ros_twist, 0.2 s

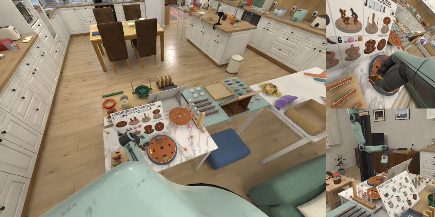R 182 472 135, -15 -7 -99, 97 19 -16, 4, tips 20 44 148, 30 68 150, 8 67 150, -14 51 68. Base. Head 54 50. Camera 76 68 1039, 38 52 -77, 81 -59 0

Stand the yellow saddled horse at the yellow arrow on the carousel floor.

twist: {linear: {x: 0.194, y: -0.123, z: -0.021}, angular: {x: 0.10, y: 0.17, z: -1.05}}
gripper: {position: 0.000}
thumb: {thumb_x: 0.000, thumb_y: 0.000, thumb_z: 0.000}
index: {index_x: 0.000, index_y: 0.000, index_z: 0.000}
middle: {middle_x: 0.000, middle_y: 0.000, middle_z: 0.000}
ring: {ring_x: 0.000, ring_y: 0.000, ring_z: 0.000}
cmd_vel: {linear: {x: 0.000, y: 0.000}, angular: {z: 0.00}}
head: {pan: 0.00, tilt: 0.00}
